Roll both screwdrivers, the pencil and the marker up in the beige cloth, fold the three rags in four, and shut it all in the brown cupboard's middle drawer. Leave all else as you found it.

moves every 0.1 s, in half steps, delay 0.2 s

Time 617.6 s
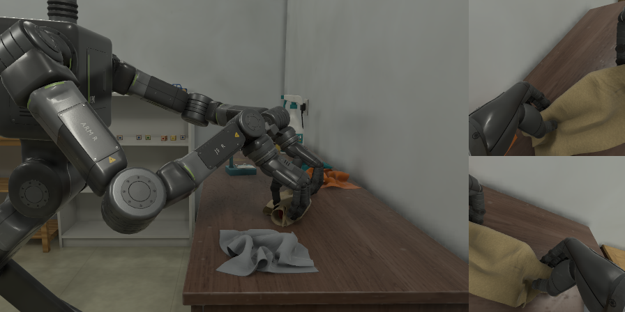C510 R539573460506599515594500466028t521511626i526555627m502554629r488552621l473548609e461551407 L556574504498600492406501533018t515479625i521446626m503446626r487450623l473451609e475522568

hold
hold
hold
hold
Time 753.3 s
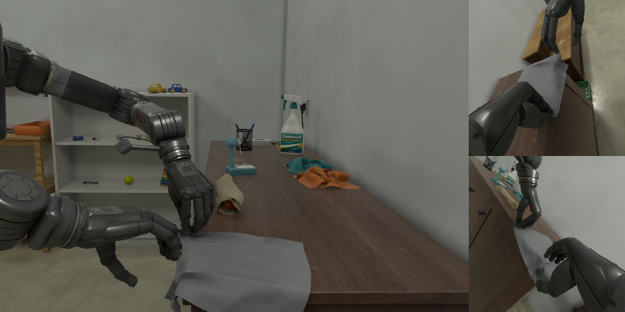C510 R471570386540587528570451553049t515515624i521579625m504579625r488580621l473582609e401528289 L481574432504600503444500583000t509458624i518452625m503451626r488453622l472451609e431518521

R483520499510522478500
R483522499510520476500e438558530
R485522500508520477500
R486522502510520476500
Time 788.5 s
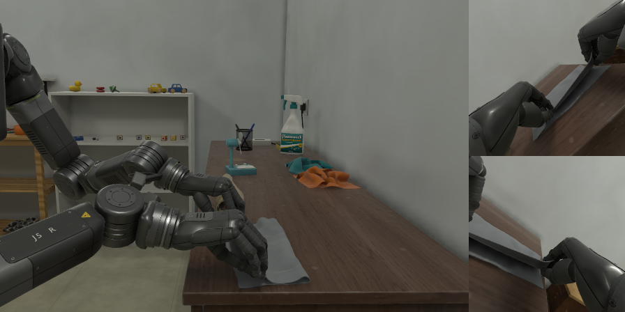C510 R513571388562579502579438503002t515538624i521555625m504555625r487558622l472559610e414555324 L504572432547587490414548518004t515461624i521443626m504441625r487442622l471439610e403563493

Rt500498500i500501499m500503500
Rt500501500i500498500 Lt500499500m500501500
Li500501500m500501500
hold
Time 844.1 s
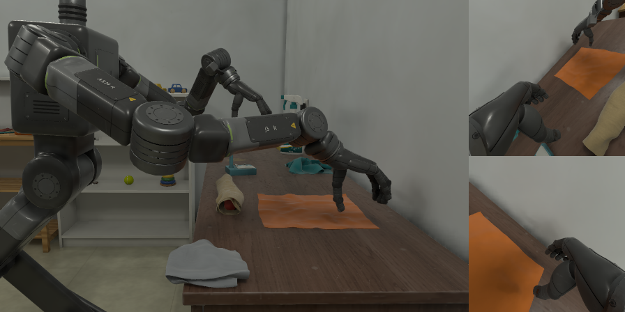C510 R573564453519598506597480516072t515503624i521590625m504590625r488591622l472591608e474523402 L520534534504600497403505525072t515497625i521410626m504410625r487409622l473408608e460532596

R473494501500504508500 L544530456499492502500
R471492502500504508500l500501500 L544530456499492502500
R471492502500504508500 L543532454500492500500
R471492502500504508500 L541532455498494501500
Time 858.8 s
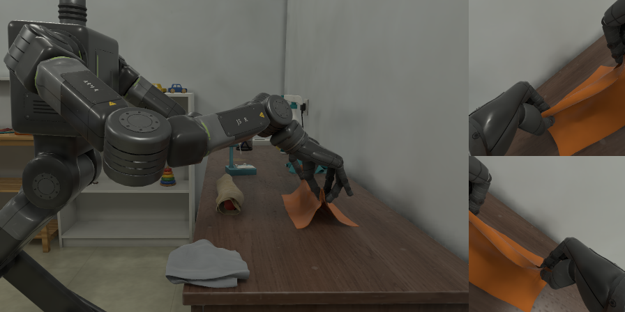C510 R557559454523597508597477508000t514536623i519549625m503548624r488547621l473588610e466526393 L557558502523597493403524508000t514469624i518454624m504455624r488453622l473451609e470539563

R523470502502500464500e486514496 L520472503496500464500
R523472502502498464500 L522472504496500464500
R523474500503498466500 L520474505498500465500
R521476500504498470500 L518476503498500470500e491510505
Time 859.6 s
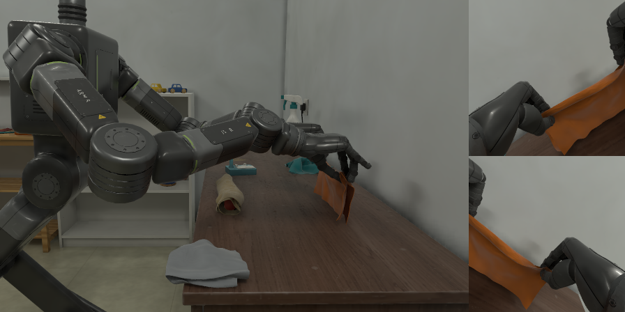C510 R567549454558581511581441508000t514536623i519549625m503548624r488547621l473588610e461532393 L566549503559580491420559506000t514469624i518454624m504455624r488453622l473451609e466544565

hold
R498498501
hold
hold
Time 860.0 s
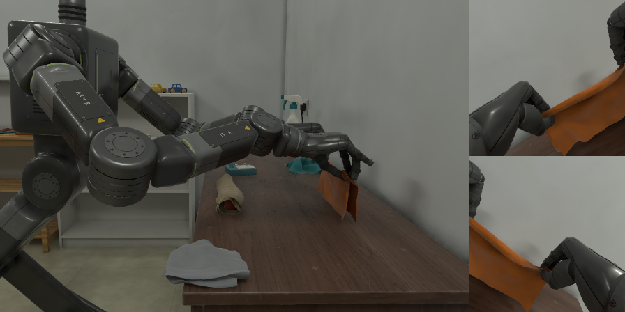C510 R568549454560579512579439508000t514536623i519549625m503548624r488547621l473588610e461533394 L567549503561579491421562506000t514469624i518454624m504455624r488453622l473451609e465544566

hold
hold
L498496501
hold
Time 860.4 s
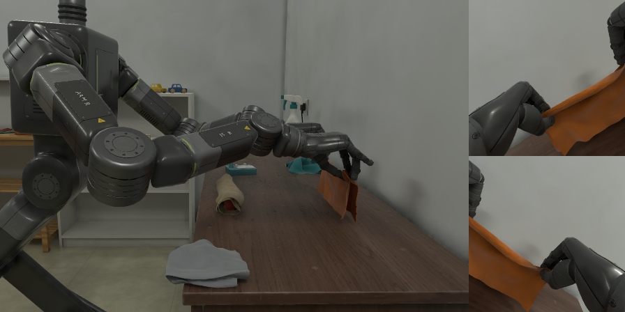C510 R568548454560579512579439508000t514536623i519549625m503548624r488547621l473588610e461533393 L567549503561579491421562506000t514469624i518454624m504455624r488453622l473451609e465544566

hold
hold
hold
hold
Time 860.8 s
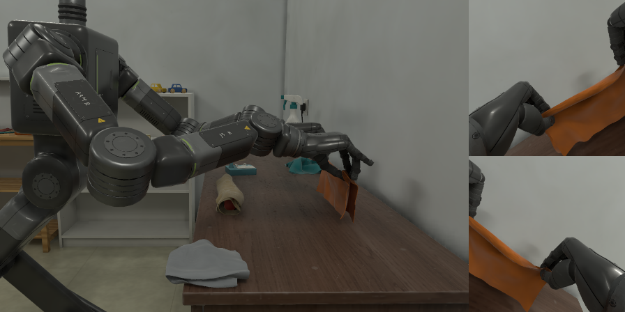C510 R568549454560579512579439508000t514536623i519549625m503548624r488547621l473588610e461533393 L567548502561579491421562506000t514469624i518454624m504455624r488453622l473451609e465544565

hold
hold
hold
hold
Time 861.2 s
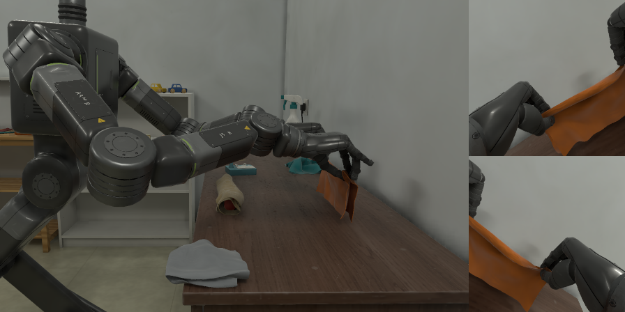C510 R568549454560579512579439508000t514536623i519549625m503548624r488547621l473588610e461533393 L567548502561579491421562506000t514469624i518454624m504455624r488453622l473451609e465544565

R494498502 L495500504
R490500503 L490502503
R484504502 L484504502
R478508502499500498500 L477506500
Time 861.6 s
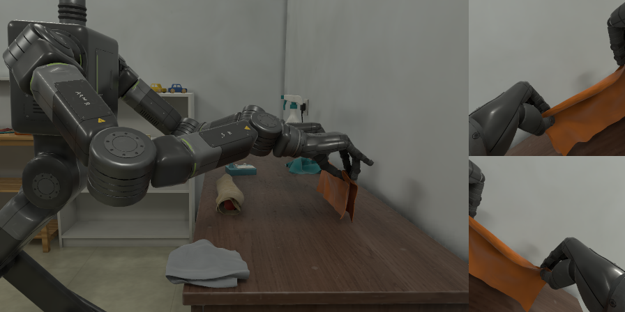C510 R567549454560579512579439508000t514536623i519549625m503548624r488547621l473588610e460533393 L567549503561579491421562506000t514469624i518454624m504455624r488453622l473451609e465545566

R469512501 L471512500
R467514501 L466516499
R467516501498500501500 L466516499
R467518501499500502500 L467518501499500502500
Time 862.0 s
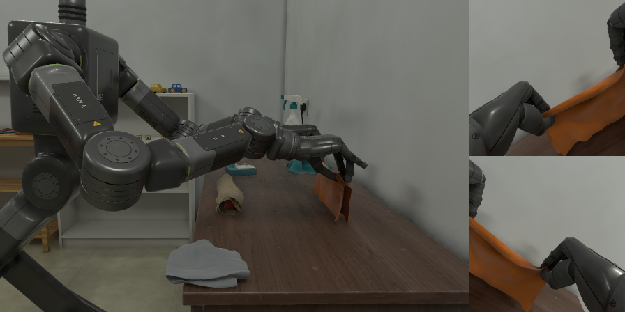C510 R563551454561579512578438508000t514536623i519549625m503548624r488547621l473588610e457535392 L562551502561579491421562506000t514469624i518454624m504455624r488453622l473451609e462547567

R470520502 L470520502
R470522502499500504500 L470522502499500504500
R471522502 L471522500501500504500
R471522500499500504500e485502490 L471522500501500504500
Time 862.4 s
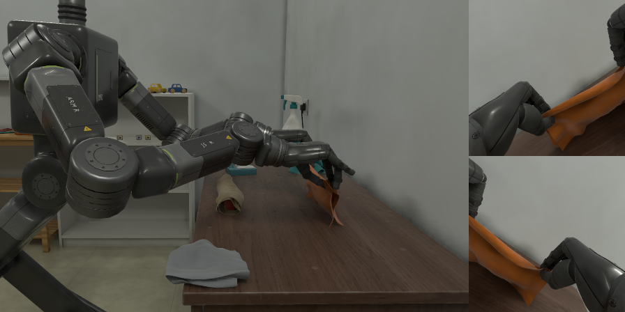C510 R557555454559580511579440508000t514536623i519549625m503548624r488547621l473588610e453538390 L556555502560580490420560506000t514469624i518454624m504455624r488453622l473451609e458551568

R471522500499500504500e485502490 L471522500501500504500
R471522500499500504500e485502490 L471522500499500504500
R470522502499500504500 L471522500499500504500
R469522501499500504500 L470522502501500504500
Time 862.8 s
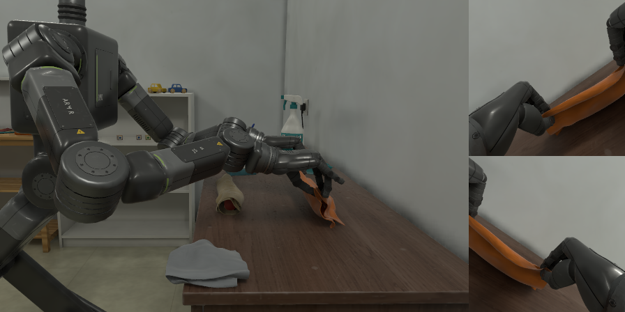C510 R551560453557581511581442508000t514536623i519549625m503548624r488547621l473588610e450538388 L550560502557581491419558506000t514469624i518454624m504455624r488453622l473451609e454553569

R469520501500500506500 L469520501502500508500e488506510
R469518501498500509500 L469520501501500510500e493504510
R469516501499500511500 L469518501499500513500
R469516501498500513500 L467516501499500513500
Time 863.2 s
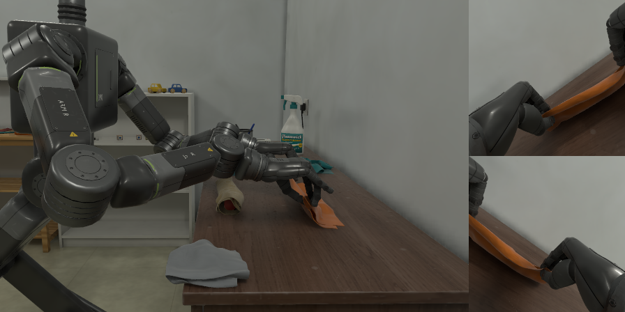C510 R546564453554583510583445508000t514536623i519549625m503548624r488547621l473588610e447539387 L545564502554583491417555506000t514469624i518454624m504455624r488453622l473451609e452555570

R469514501498500515500 L467514501502500514500
R469514501498500515500 L469514501502500514500
R471514502499500513500 L471514500501500512500
R473512501499500511500 L475512501501500510500
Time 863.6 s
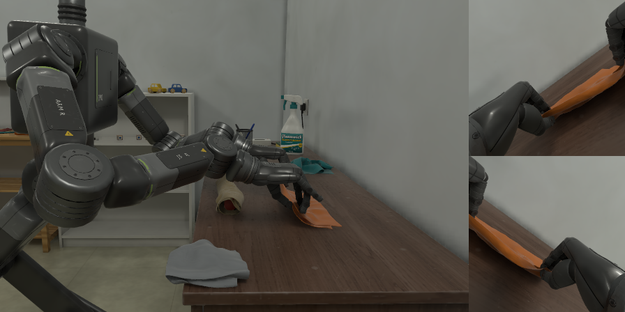C510 R539568453546588509588454509000t514536623i519549625m503548624r488547621l473588610e445538385 L538568502546588492412546506000t514469624i518454624m504455624r488453622l473451609e450556571

R480508502498500509500 L482508501500500508500
R488504501 L488504501500500506500
R494500502
hold
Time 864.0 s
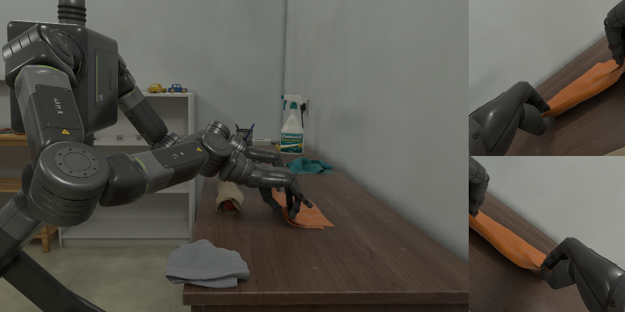C510 R535571453541591509591459509000t514536623i519549625m503548624r488547621l473588610e445537384 L535571501541591492409542506000t514469624i518454624m504455624r488453622l473451609e449557571

R498498501
hold
hold
R501494502501500502500 L499494502501500502500
R501488502500500506500 L501488502500500506500
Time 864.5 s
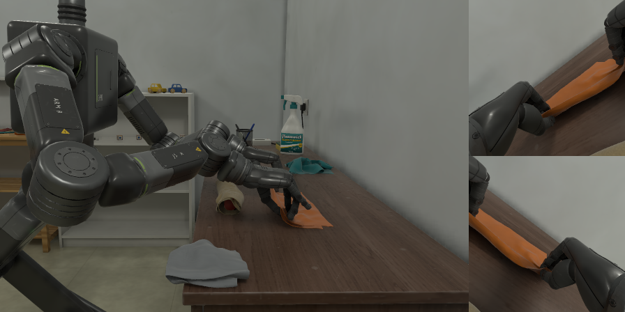C510 R535571453540591509591459509000t514536623i519549625m503548624r488547621l473588610e445537384 L534571501540591492409541506000t514469624i518454624m504455624r488453622l473451609e449557571

R504476501499500513500 L502476501501500510500
R507466502499500517500 L504468501501500516500
R509458502498500521500e539462499 L507460502502500522500
R509454502496500524500 L509456502501502525500
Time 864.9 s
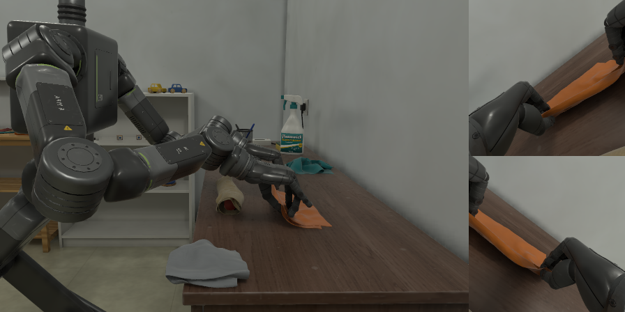C510 R536568453534594509593465509000t514536623i519549625m503548624r488547621l473588610e448535384 L535567501534594492406535506000t514469624i518454624m504455624r488453622l473451609e452555570

R509452502497500526500 L509452504501502527500
R507452502498500528500 L507452502501500527500
R502452501498500530500 L502452501502500529500e552456479
R499452502497500532500 L498454501503500532500e554448486
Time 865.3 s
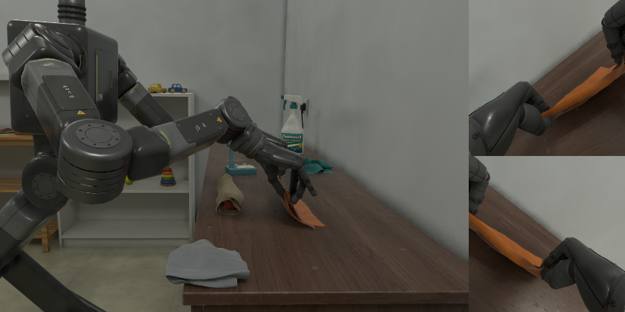C510 R537559453517598507598482509000t514536623i519549625m503548624r488547621l473588610e456528385 L536559502518598493402518507000t514469624i518454624m504455624r488453622l473451609e461549566

R492456502497498534500 L494456502504500534500e556438492
R492456502497498534500 L492458502504500534500e552434493
R492460502497500534500 L492460500504500534500e548432494
R497464503495500535500 L494466502504502534500e543434492
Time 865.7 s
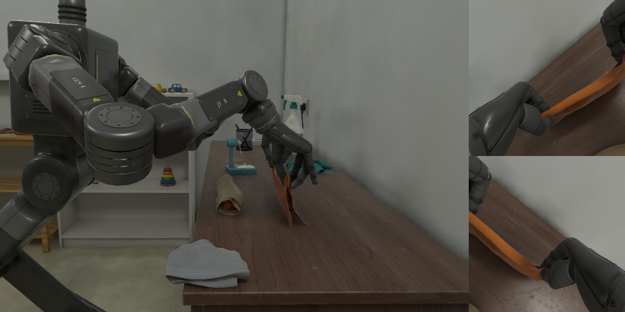C510 R535550453493600505599507510000t514537623i519549625m503548624r488547621l473588610e464521389 L534550501493600495401493507000t514469624i518454624m504455624r488453622l473451609e471538564

R507482502496500528500 L507480502502500529500e535446490
R520500503498500521500 L520498503500500521500e524458491
R530516502499500517500 L530514502501500516500e521464492
R535520505498500513500 L536520502500500515500e518464491
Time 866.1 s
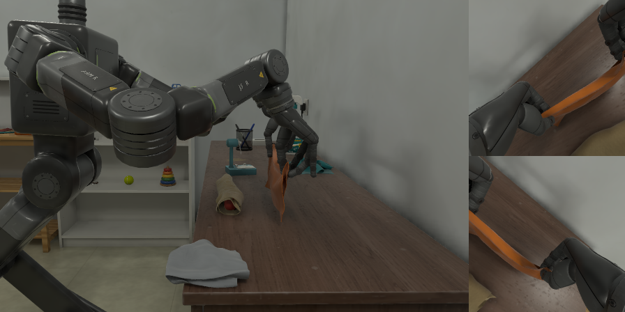C510 R536548453476597503597523510000t514537623i519549625m503548624r488547621l473588610e471517394 L535548501476597497403477507000t514469624i518454624m504455624r488453622l473451609e478527562

R536524502498500509500 L536526502501500510500e513474486
R534526503498500507500 L536526502500500506500
R532528501499500504500 L532528503
R532530503 L532528503501500502500
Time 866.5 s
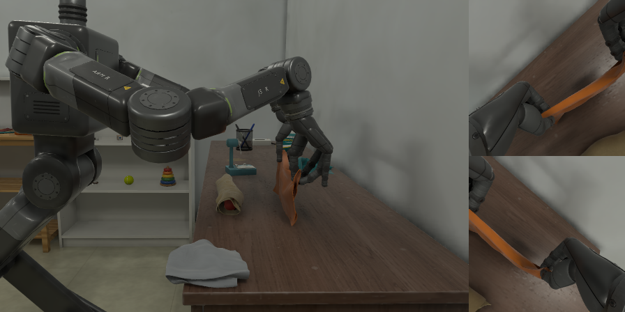C510 R544553453468595502594532510000t514537623i519549625m503548624r488547621l473588610e476517401 L543553502468595497406468508000t514469624i518454624m504455624r488453622l473451609e481521559

R532530503501500502500 L530530504
R532530503 L532530501501500502500
R532528501499500502500 L532530503
R532528501 L532528501
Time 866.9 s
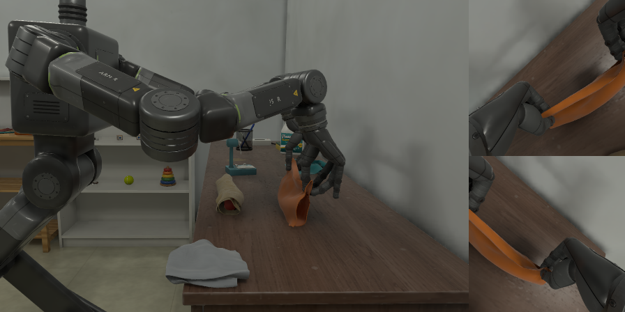C510 R550560454466594503594534510000t514537623i519549625m503548624r488547621l473588610e478518406 L549559502466594498406466508000t514469624i518454624m504455624r488453622l473451609e482520555

R532528503 L532528503500500500500
R532528503 L532526503e509474466
R534526503 L534526501e510464462
R534524503 L534524503e510458455
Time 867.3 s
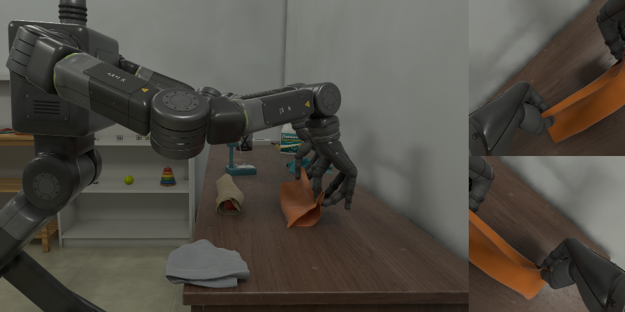C510 R557566454465594502593535510000t514537623i519549625m503548624r488547621l473588610e481518412 L556565502465594498406466508000t514469624i518454624m504455624r488453622l473451609e483517549

R530520502 L532522501e507458446
R526518503 L526518503e504456434
R517512501 L517512501e499454423
R511506501 L509506504e492454421
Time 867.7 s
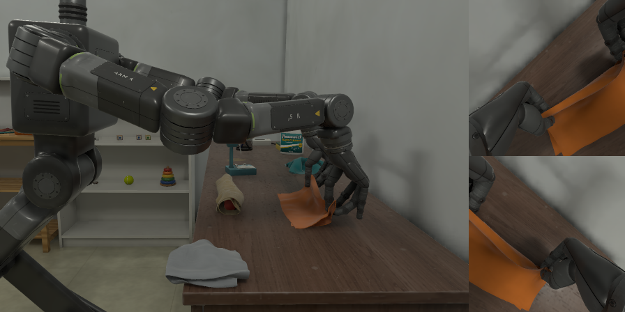C510 R563570454465594502593534510000t514537623i519549625m503548624r488547621l473588610e484517420 L562570502465594498406466508000t514469624i518454624m504455624r488453622l473451609e484509539

R504502501 Le493470446
hold
hold
R497496503
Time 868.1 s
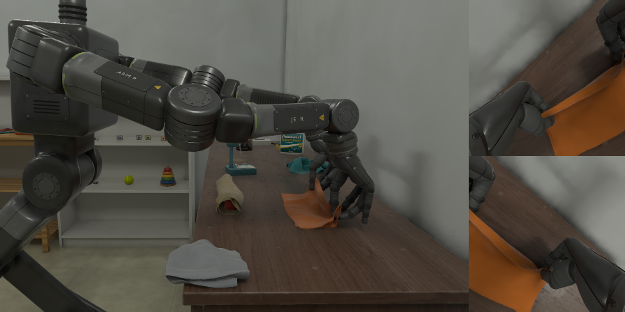C510 R564571454466594502593534510000t514537623i519549625m503548624r488547621l473588610e485516422 L564571502466594498406466508000t514469624i518454624m504455624r488453622l473451609e483502529

hold
hold
hold
hold
Rt503517494m501496498 Lm500503498
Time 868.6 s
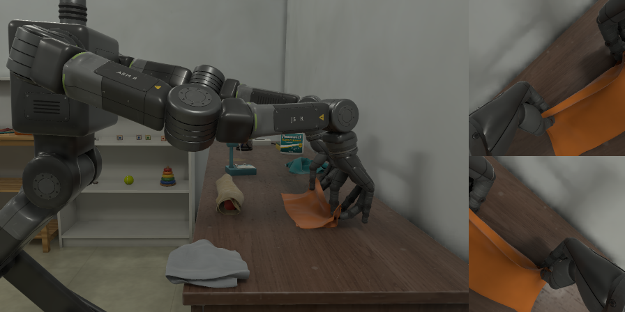C510 R564571454466594502594534510000t514537623i519549625m504548624r488547621l473588610e485516422 L564571502466594498406466508000t514469624i518454624m504455624r488453622l473451609e483502529

Rt503512496i501493497m501501499r499504501l499496501 Lt502485496i503504499m500498500r500496500l499496500
Rt502502499i502508501m500509500r499509501l500489501 Lt501494499i503493501m500489501r500493499l499491500
Rt501494501i502513500m500512500r499515500l500481500 Lt501500500i502485502m500486500r500482502l499486500
Rt501492502i501515501m500513501r500513500l502482498 Lt500503501i501483501m500487500r500487500
Rt500492502i500510500m500508501r500508500l501492498 Lm500490500l500493500
Ri500503500r500504500l499500499 Li500495500l501496500
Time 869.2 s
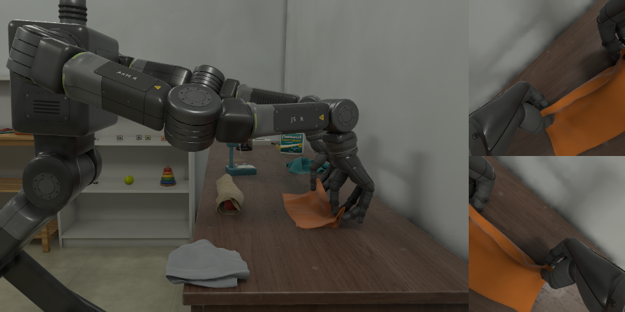C510 R564571454466594502594534510007t515535623i521558625m504558624r487557622l472571612e485516422 L564571502466594498406466507007t515466623i521445625m504444625r487441623l472440609e483503529

Rt500499500l499501499 Lm500498501
hold
hold
hold
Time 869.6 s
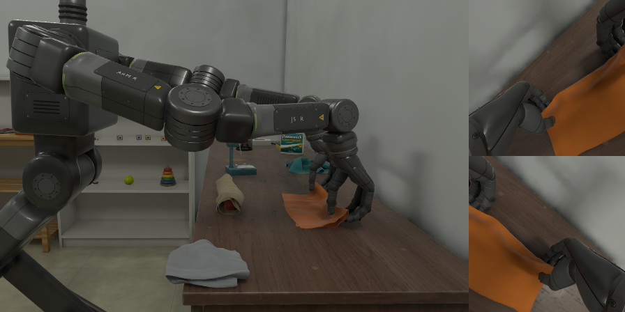C510 R564571454466594502594534510018t515530625i521564625m504564625r487564622l472566609e485516422 L564571502466594498406466507019t515470625i521436626m504437626r488437622l473435609e483503529

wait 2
R501496502499500498500 L499496502499500498500e504514520
R502496501501500496500 L501496504498500494500e510526543
R509498502501500489500 L508496506499498490500e505532555
R513498501502500485500 L510496505498498484500e508528558
R517498501502500479500 L513498502496500480500e505524553
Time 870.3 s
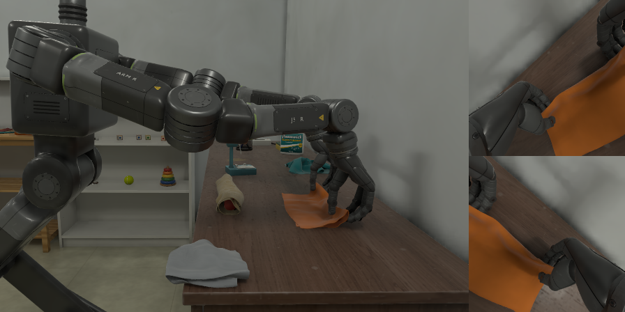C510 R566571454468595502594531510018t515530625i521563625m504564625r487564622l472566609e485516421 L565571502469595497405469507019t515470625i521436626m504437626r488437622l473435609e484506535

R520496498502502477500 L516498504498500478500e503516547
R521498500502500477500 L518498503497500476500e503512539
R521498500502500477500 L518498503497500476500e502510535
R517494501502500477500 L518494505498500478500
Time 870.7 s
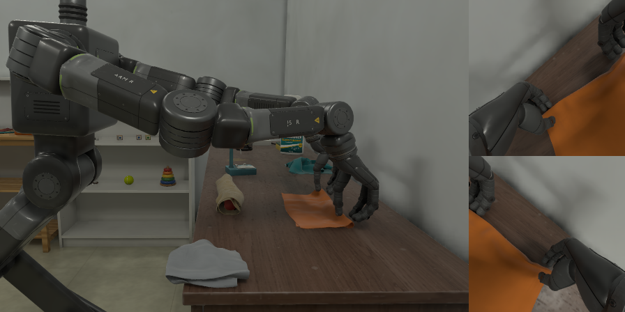C510 R571571454484599504598516510018t515530625i521563625m504564625r487564622l472566609e483519418 L570571503485599496401485507019t515470625i521436626m504437626r488437622l473434609e485510546

R513488501502500479500 L514488504496500480500
R508480500501500483500 L507478504498500484500
R503474497502500487500 L501474504498500486500
R500470500501500489500 L499470504499498488500
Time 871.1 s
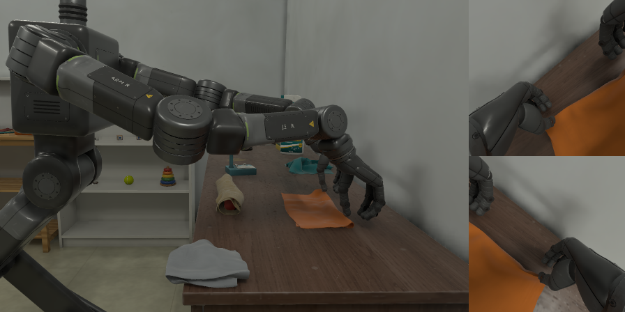C510 R574570454496600505599504510018t515530625i521563625m504564625r487564622l472566609e480521414 L573569503496600495400496508019t515470625i521436626m504437626r488437622l473434609e485511552

R498468499501500489500 L499470504499500490500
R498472501501500489500 L499472504499500490500
R498476501502500491500 L497476503500500492500
R499482498 L497482503498500494500
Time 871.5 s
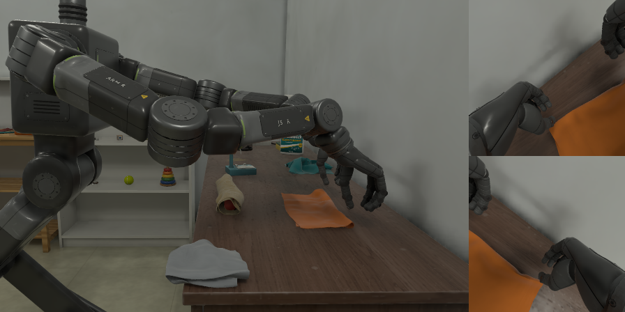C510 R575564453504600506599495510018t515530625i521563625m504564625r487564622l472566609e479521411 L573564504504600494400505507019t515470625i521436626m504437626r488437622l473434609e485511557

R498486501499500496500 L499486502499500496500
R498492501499500498500
hold
hold
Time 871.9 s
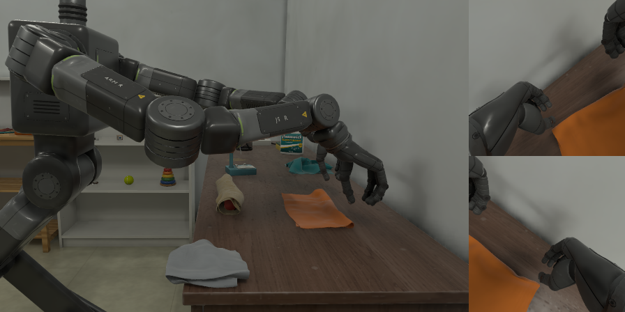C510 R575562453506600506599493510018t515530625i521563625m504564625r487564622l472566609e478521409 L574562504507600494401507507019t515470625i521436626m504437626r488437622l473434609e485511559

R497496503500498500500t500498500i500502500m500502500r500503500l500502500 L493496504
R493496506500492500500t500492500i500508500m500508500r500508500l500508500 L488492508
R491492511499484498500t500487500i500513500m500513500r501511500l500512500 L479488512502498499500
R486492516498478499500t500483500i500517500m500516500r501512500l501513500 L471484517
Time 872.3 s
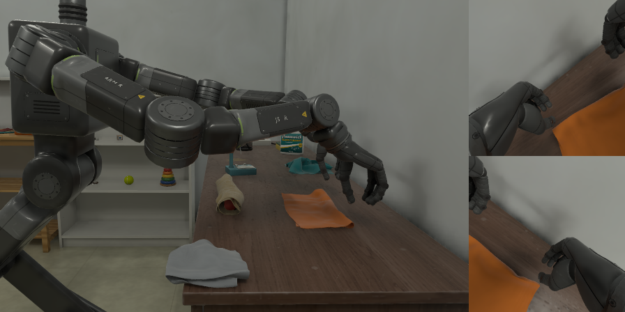C510 R575562453506600506599493512023t515528625i521566625m504566625r487567622l472569609e478521409 L573562504506600494400507507019t515470625i521436626m504437626r488437622l473434609e484511561

R483490520498472499500t500482500i500517500m500517500r501514500l500517500e502490493 L464480521
R483490521498468499500t500484500i500515500m500515500r500515500l500515499 L459478524501500498500
R483488521498466499500r500513500 L457476525503498497500
R482488524498466501500 L457478525e492492546
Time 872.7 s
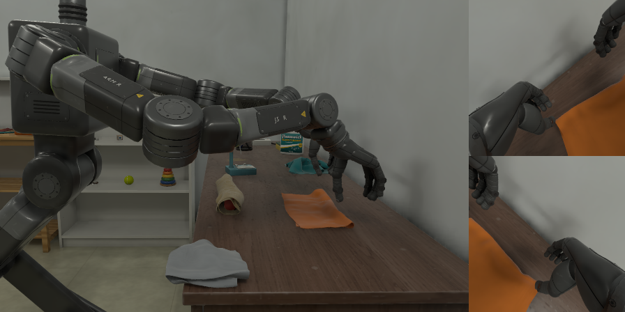C510 R572561456506600506595493529065t515507625i521587626m504587625r488584622l472590609e478520407 L567558508508600495401508506019t515470625i521436626m504437626r488437622l473434609e483511569

R481488522498466501500 L457478525502498499500
R481488522498466501500l500501500 L457476525502498499500
R481488522498466499500 L457476525504498499500
R480488524498466499500 L457476525
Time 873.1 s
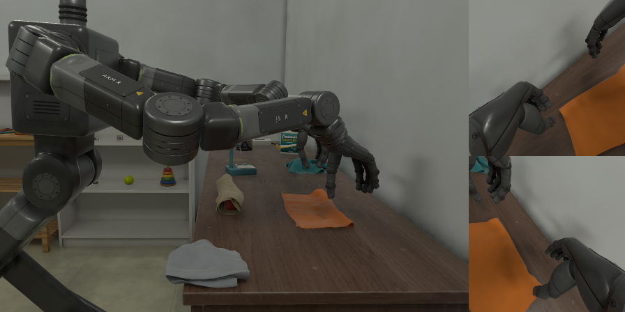C510 R568559461504600505585494553074t515502625i521591626m504591625r488591622l472593608e478519407 L558554513509600497401509505019t515470625i521436626m504437626r488437622l473434609e481509578

R479490523498466499500 L457480525504498499500
R482492524498466499500 L459480522
R482498524498466501500 L459484518501500498500
R480504524498464501500 L463486515
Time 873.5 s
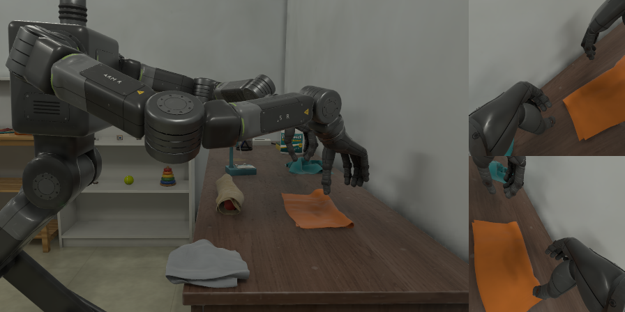C510 R565557465504600504573494568074t515502625i521591626m504591625r488591622l473592608e479519408 L551551517510599499401510504019t515470625i521436626m504437626r488437622l473434609e478509585

R478508525498464501500 L465492514501500498500
R477512527498464501500 L466492512e490494522
R479514527498466501500 L466494512499500496500e488494522
R479512527498466501500 L467492509499500496500
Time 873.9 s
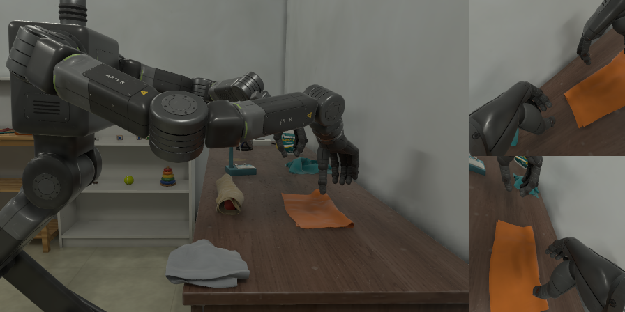C510 R562559470503600504554495584074t515502625i521591626m504591625r488591622l473592608e480519412 L544549520512599500401512504019t515470625i521436626m504437626r488437622l473434609e476508591

R479512527498466501500 L467494509
R479512527498466501500 L467494509501500498500
R479514527498466501500 L465494510501500496500
R479514527498466501500 L465494510
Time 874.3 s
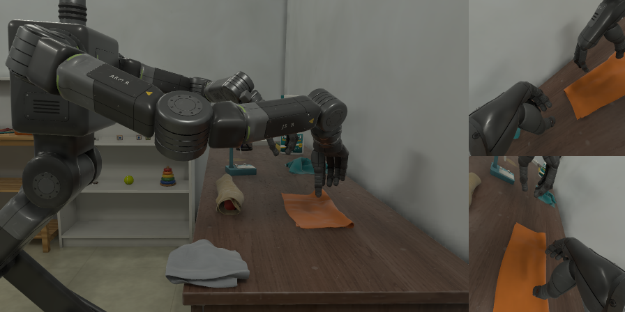C510 R558562475502600503534497594074t515502625i521591626m504591625r488591622l473592608e482519417 L538548522514599499401514504019t515470625i521436626m504437626r488437622l473434609e473508595

R478516525498466501500 L467494509499500496500
R481520522498468501500 L473494508
R485532515498472501500 L481496506
R492538509498480501500 L488496503
